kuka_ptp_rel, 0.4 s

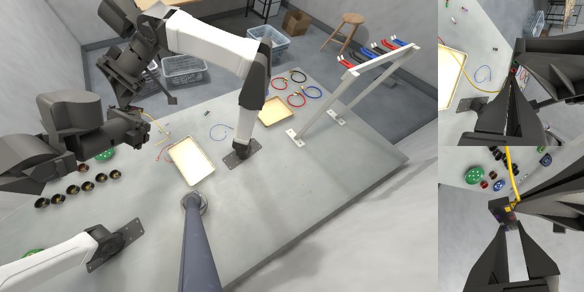R joints 35 0 79 53 53 4, 308 2 300, 14 83 -54, -78 42 45, 20. L joints 67 -20 108 37 99 -93, 268 -10 291, 46 -69 -56, 18 -55 82, 3. Camera -108 -38 626, 38 -28 -88, -59 -81 0

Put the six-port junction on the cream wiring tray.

R: PTP_REL {A1 0.02, A2 0.00, A3 0.22, A4 0.17, A5 1.62, A6 -1.02}
R: GRIP(9.5)
L: PTP_REL {A1 -1.70, A2 -1.05, A3 2.90, A4 -3.60, A5 -2.73, A6 -1.87}
L: GRIP(0.0)
